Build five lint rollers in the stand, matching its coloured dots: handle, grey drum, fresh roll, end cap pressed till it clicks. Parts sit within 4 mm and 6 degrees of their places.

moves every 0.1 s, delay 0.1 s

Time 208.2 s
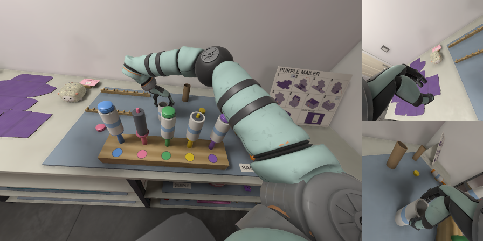C546 R487594363500600500600500499045t513511604i518568605m503569605e523528325 L377550309499600502547502412027t513481604i518441605m503441605e379522215 E471537

Rt500499500i500495500
R501497499i500501500m500495500 L502499500t500503500i500497500m500497500
R501491499t500503500i500499500m500501500 L506504503500502501500t500509500i500491500m500491500
R502484499t500507500i500498500m500501500 L511510506500505501500t500510500i500490500m500490500
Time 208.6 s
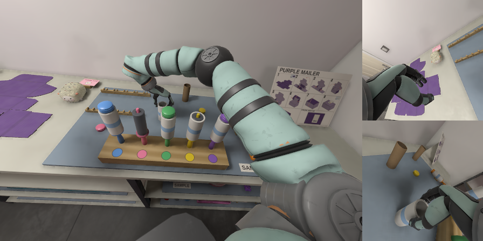C546 R487593363500600500600500499042t513510605i518565605m503564605e523528325 L377550309499600502547502412030t513482604i518439605m503439605e379522215 E471537

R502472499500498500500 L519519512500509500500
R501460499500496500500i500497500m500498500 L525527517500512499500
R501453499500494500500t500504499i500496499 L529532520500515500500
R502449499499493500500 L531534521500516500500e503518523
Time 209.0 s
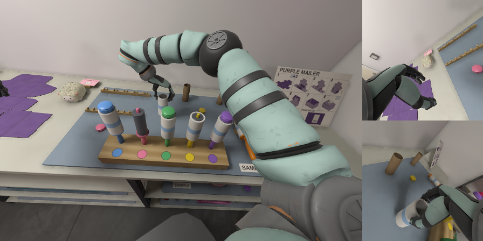C546 R487580363500600500600500503040t513513605i518565606m503566605e523520323 L385561316499600502533502406047t513491604i518431605m503430605e379526219 E471537

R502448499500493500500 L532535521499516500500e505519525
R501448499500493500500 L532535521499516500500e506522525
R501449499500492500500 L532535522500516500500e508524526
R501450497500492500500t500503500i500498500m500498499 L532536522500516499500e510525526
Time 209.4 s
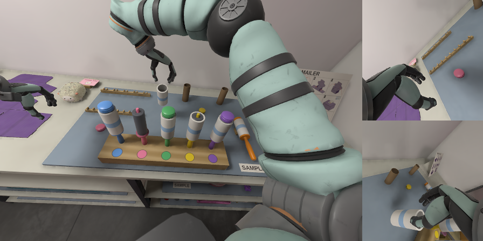C546 R487557363500600500599500515035t513515604i518562605m503564605e524507316 L399577326499600500509500400048t513491604i518431605m503430605e380534229 E471537

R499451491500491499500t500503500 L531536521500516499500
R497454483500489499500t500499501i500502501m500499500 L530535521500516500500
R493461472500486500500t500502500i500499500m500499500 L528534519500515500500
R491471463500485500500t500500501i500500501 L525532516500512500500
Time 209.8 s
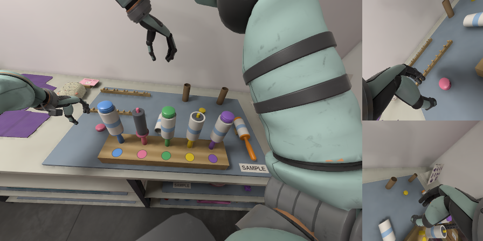C546 R485536357500600500595500530033t513517604i518562605m504563605e523495307 L412593336500600499484499401048t513491604i518431605m503430605e386545241 E471537

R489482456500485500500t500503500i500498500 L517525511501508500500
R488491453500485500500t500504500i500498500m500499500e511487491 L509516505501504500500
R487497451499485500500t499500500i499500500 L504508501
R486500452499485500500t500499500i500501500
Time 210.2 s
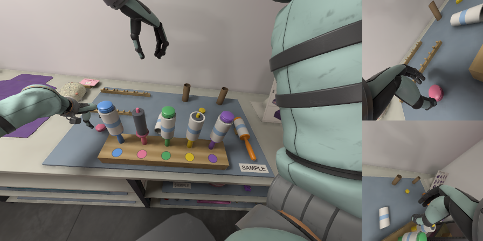C546 R480530338500600501585499552029t513519605i518560605m504562605e529486300 L418604340500600500473500404048t513491604i518431605m503430605e391553248 E471537

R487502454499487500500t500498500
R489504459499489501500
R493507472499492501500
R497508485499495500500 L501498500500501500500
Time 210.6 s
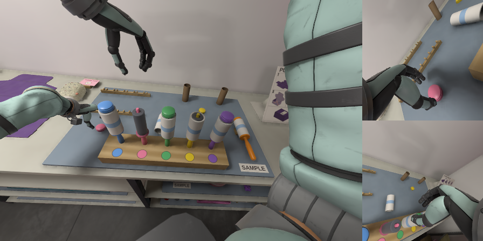C546 R474531320500600500574500568031t513518605i518561605m504561605e531482297 L418604340500600500474500404048t513491604i518431605m503430605e391554248 E471537

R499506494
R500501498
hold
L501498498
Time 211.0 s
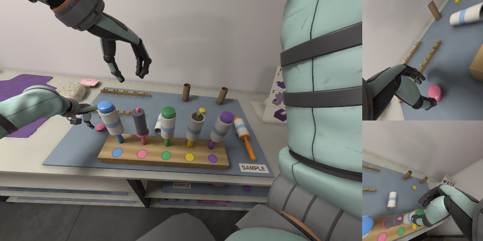C546 R473534317500600500572500570031t513518605i518561605m504561605e531483297 L418604340500600500473500404048t513491604i518431605m503430605e391554248 E471537

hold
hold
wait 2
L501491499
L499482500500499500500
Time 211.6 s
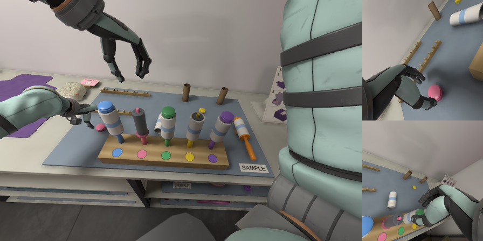C546 R473534317500600499572500570031t513518605i518561605m504561605e531483297 L418604340500600500473500404048t513491604i518431605m503430605e391554248 E471537

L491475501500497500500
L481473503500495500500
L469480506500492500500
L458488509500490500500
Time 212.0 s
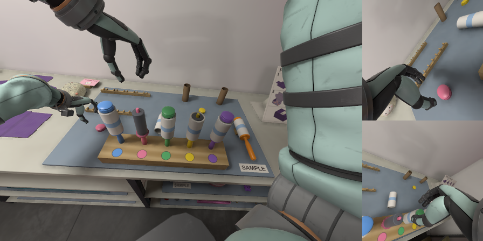C546 R473534317500600499572500570031t513518605i518561605m504561605e530483298 L414595341500600500477500403048t513491604i518431605m503430605e390549247 E471537

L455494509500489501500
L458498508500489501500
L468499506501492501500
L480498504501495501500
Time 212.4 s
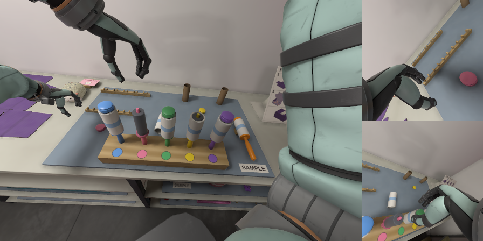C546 R473534317500600499572500570031t513518605i518561605m504561605e531483297 L395592345500600499493499400048t513491604i518431605m503430605e392548249 E471537

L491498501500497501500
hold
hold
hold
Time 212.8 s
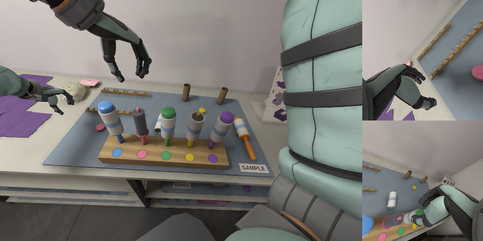C546 R473534317500600499572500570031t513518605i518561605m504561605e531483297 L389592347500600500498500400048t513491604i518431605m503430605e393549250 E471537

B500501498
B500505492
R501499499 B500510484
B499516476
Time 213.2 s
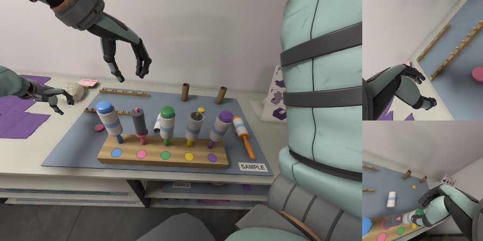C546 R473534317500600499572500570031t513518605i518561605m504561605e530483298 L389592346499600500498500400048t513491604i518431605m503430605e392549249 E471537

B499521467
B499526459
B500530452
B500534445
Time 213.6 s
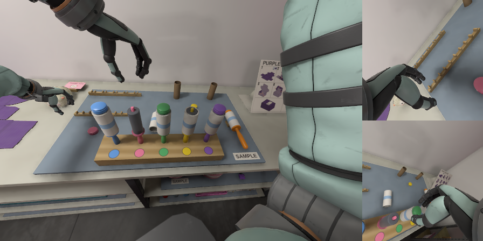C546 R473534317500600499572500570031t513518605i518561605m504561605e530483299 L389592347499600500498500400048t513491604i518431605m503430605e393549249 E471537

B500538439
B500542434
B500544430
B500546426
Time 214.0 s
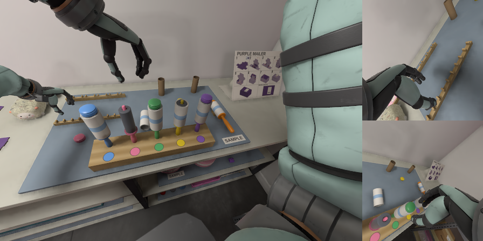C546 R473534317500600499572500570031t513518605i518561605m504561605e530483299 L389592347499600500498500400048t513491604i518431605m503430605e393549248 E471537

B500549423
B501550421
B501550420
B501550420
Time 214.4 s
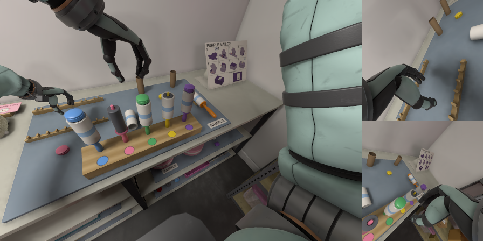C546 R473534317500600500572500570031t513518605i518561605m504561605e530483300 L389592347499600500498500400048t513491604i518431605m503430605e394549248 E471537

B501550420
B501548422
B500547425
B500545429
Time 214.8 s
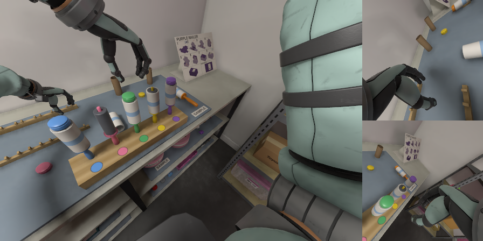C546 R473534317500600499572500570031t513518605i518561605m504561605e530483300 L389592347499600500498500400048t513491604i518431605m503430605e394549249 E471537

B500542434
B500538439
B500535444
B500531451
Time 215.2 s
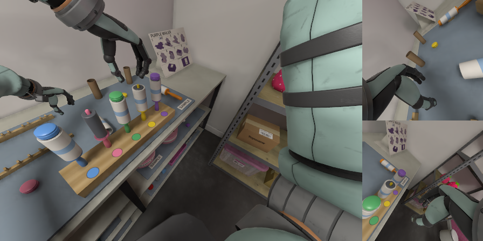C546 R473534317500600500572500570031t513518605i518561605m504561605e531483300 L389593347500600500498500400048t513491604i518431605m503430605e394549249 E471537

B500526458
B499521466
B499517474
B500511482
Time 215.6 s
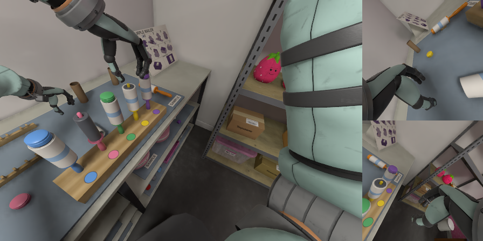C546 R474534317500600499572500570031t513518605i518561605m504561605e531483298 L389593347500600500498500400048t513491604i518431605m503430605e394549250 E471537

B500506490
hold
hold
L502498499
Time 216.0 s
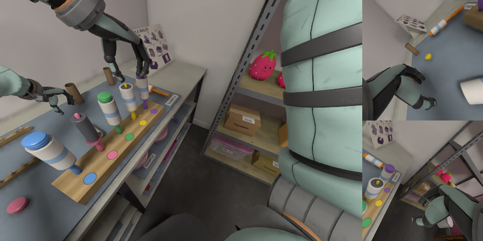C546 R474534317500600499572500570031t513518605i518561605m504561605e531483298 L389593347499600500498500400048t513491604i518431605m503430605e393549250 E471537

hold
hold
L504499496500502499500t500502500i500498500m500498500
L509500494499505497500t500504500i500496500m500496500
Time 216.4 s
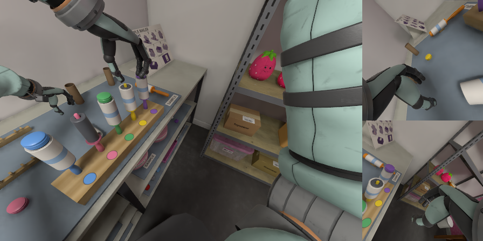C546 R473534317500600499572500570031t513518605i518561605m504561605e531483298 L389593347500600500497500400048t513491604i518430605m503430605e393549250 E471537

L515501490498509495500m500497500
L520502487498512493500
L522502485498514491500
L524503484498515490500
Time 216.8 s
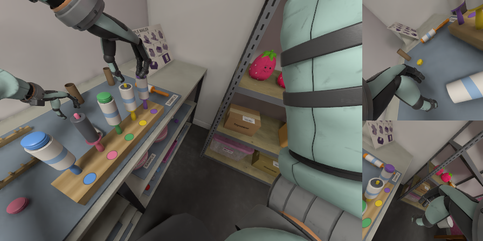C546 R473534317500600499572500570031t513518605i518561605m504561605e531483298 L396594342508600497482498402055t513494604i518427605m503427605e391551248 E471537

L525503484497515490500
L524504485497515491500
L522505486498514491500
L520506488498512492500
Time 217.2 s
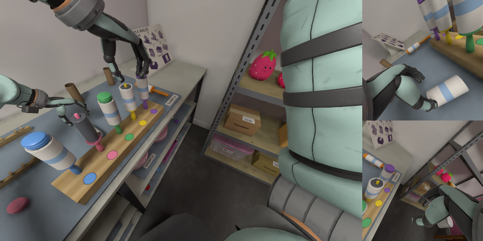C546 R473534317500600499572500570031t513518605i518561605m504561605e531483298 L407596336520597490460499408055t513495604i518427605m503427605e390556247 E471537

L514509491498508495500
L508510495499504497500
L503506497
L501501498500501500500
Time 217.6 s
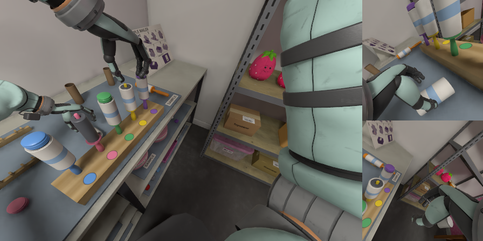C546 R473534317500600499572500570031t513518605i518561605m504561605e531483298 L412601332526595486451500413055t513495604i518427605m503427605e391560247 E471537

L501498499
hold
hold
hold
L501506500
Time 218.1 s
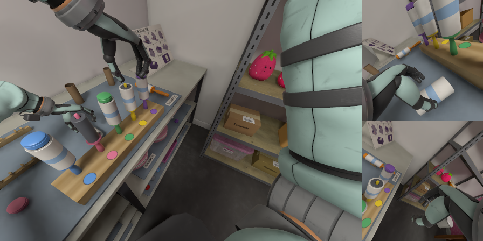C546 R473534317500600499572500570031t513518605i518561605m504561605e531483298 L411601332526596485450500413055t513495604i518427605m503427605e391560247 E471537

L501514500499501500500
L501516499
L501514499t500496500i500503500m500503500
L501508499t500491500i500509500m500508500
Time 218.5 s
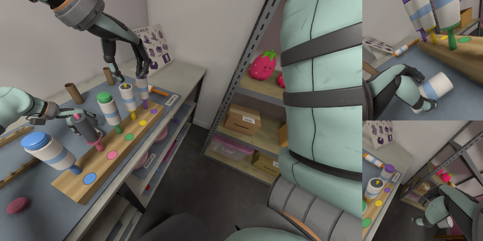C546 R473534317500600499572500570031t513518605i518561605m504561605e531483297 L411607332526595484449499414055t513495604i518427605m503427605e393563248 E471537

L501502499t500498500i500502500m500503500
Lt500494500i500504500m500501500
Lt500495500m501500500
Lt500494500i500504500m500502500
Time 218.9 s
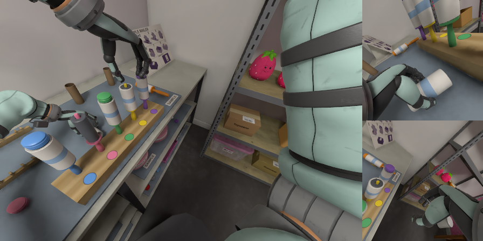C546 R473534317500600499572500570031t513518605i518561605m504561605e531483298 L411609333526595484449500414044t513489604i518432605m503431605e393564248 E471537

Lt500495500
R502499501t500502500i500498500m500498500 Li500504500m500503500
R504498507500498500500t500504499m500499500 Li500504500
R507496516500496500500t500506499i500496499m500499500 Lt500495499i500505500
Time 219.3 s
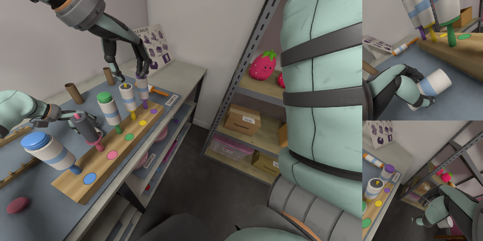C546 R474534318500600499571500570029t513518604i518560605m504561605e531483298 L411609333526595484449500414041t513487605i518434605m503433605e393564248 E471537

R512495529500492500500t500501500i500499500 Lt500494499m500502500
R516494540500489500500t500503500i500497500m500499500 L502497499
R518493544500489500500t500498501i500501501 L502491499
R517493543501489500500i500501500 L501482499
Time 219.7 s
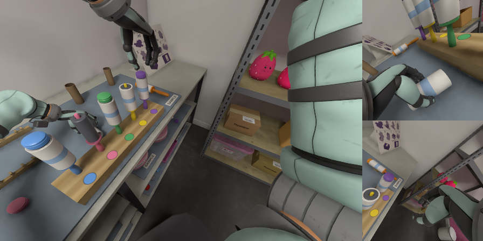C546 R479532332501600499562501579024t513522604i518558605m504560605e537484301 L412608333526595484449499414039t513486604i518434606m504434605e393564248 E471537

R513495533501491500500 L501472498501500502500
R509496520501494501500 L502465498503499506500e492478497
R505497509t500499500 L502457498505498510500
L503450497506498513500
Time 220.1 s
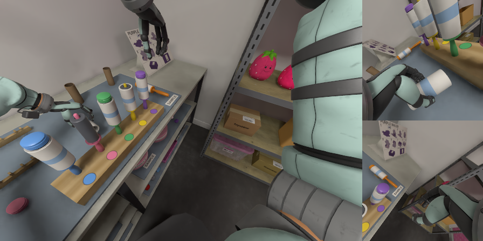C546 R483530345500600499552501585026t513520605i518559605m504559605e544486305 L411596332519597488450499413039t513486604i518435606m503434605e390558246 E471537

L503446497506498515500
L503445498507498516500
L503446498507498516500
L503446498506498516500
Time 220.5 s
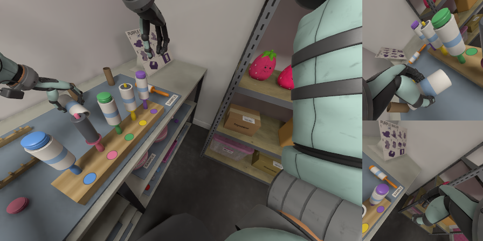C546 R483530346500600500552500585027t513520605i518559605m504559605e544486306 L412573332496600498454497411038t513486604i518435606m503434605e387543243 E471537

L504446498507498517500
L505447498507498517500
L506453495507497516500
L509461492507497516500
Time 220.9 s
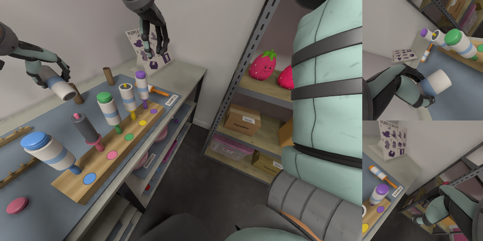C546 R483530346500600500552500585027t513520605i518559605m504559605e544486305 L412550332471595508458495409038t513486604i518435606m503434605e389528243 E471537

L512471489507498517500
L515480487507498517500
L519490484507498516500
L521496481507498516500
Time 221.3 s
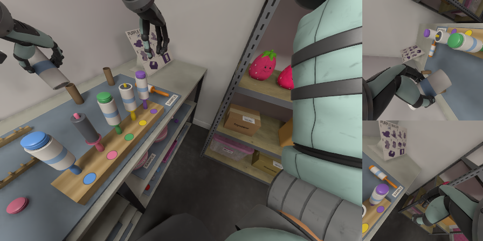C546 R483530346500600500552500585027t513520605i518559605m504559605e544486306 L417538327447583516463495407038t513486604i518435606m503434605e391519241 E471537

L522499480507497517500
L522500480507497517500
L522501480506498516500
L522501480506498516500
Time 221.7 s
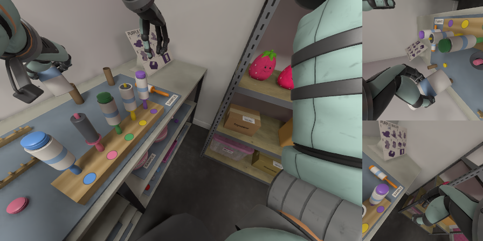C546 R483530346500600500552500585027t513520605i518559605m504559605e544486306 L426538319427565522468496405038t513486604i518435606m504434605e393513240 E471537

L522501480507497517500
L522501480507497516500
L521503482506498515500
L517506484505498513500
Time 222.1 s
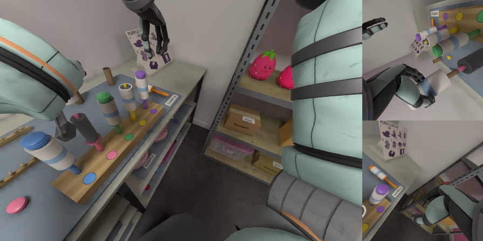C546 R483530346500600500552500585027t513520605i518559605m504559605e544486306 L434539311413542525472499404038t513486604i518435606m504434605e401506243 E471537

L511508489503498509500
L506508493502499505500t502495499m500502499
L503505496
hold
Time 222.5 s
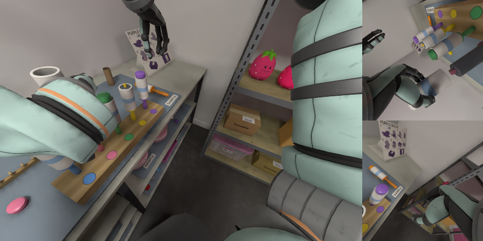C546 R483530346500600500552500585027t513520605i518559605m504559605e543486306 L438542307408529526473501404038t514485604i518435606m504434605e409501247 E471537

hold
Lt499495500m500501500
hold
hold
hold
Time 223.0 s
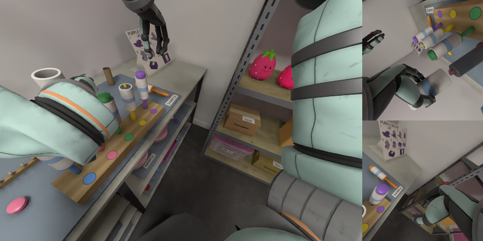C546 R483530346500600500552500585027t513520605i518559605m504559605e544486306 L438542307408529526473501404038t514485604i518435606m504434605e409501248 E471537

hold
R499498498 L500500498
hold
hold
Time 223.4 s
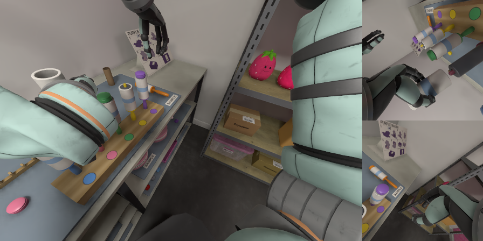C546 R483530346500600500552500585027t513520605i518559605m504559605e543486305 L438542307408530526473501404038t514485605i518435606m504434605e409501247 E471537

hold
L500503498
L500509498499500499500
L500512498
L500512498
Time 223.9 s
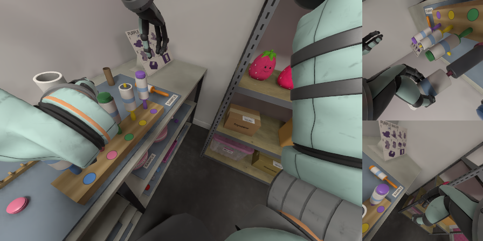C546 R483530346500600500552500585027t513520605i518559605m504559605e543486306 L438545307408530525473500404038t514485605i518435606m504434605e409502248 E471537

L500509498
L500505498
L500503498
L500501499
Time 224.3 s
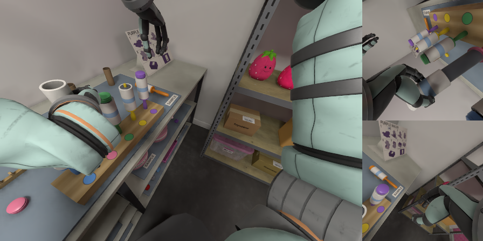C546 R483530346500600500552500585027t513520605i518559605m504559605e543486306 L438549307408530525473500404038t512485604i518435606m503434605e409503250 E471537

hold
hold
hold
Lt503496500
R499499498
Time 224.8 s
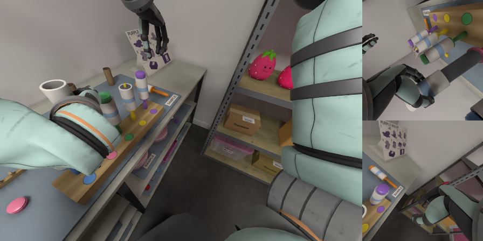C546 R483530346500600500552500585027t513520605i518559605m504559605e543486306 L438549307408530525473500404038t511485604i518435606m503434605e409504250 E471537

R494498494500497500500
R488498488500494500500
R478498479501490500500
R468497472501487500500
